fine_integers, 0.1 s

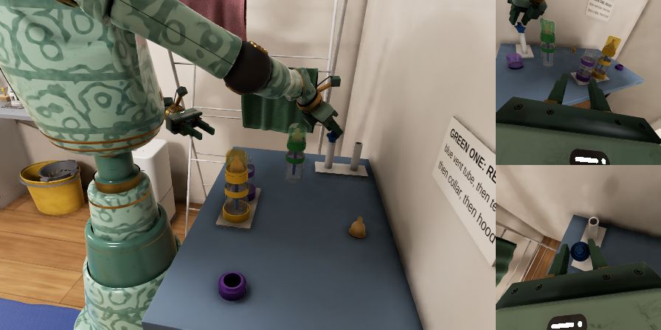R 638 -50 140, 70 9 -71, 13 -99 0, 36. L 260 44 123, 56 -81 -16, -82 -57 0, 40. Base. Camera 158 -845 502, 23 85 -48, 97 -25 2
63811,-5012,14050,-28584,-1847,-11695,3564,25981,4395,12295,17884,-9399,15233,3975,0,0,0

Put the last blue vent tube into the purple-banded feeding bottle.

63777,-5066,14008,-28586,-1845,-11692,915,25970,4377,12298,17885,-9399,15234,3975,-4,-7,-1
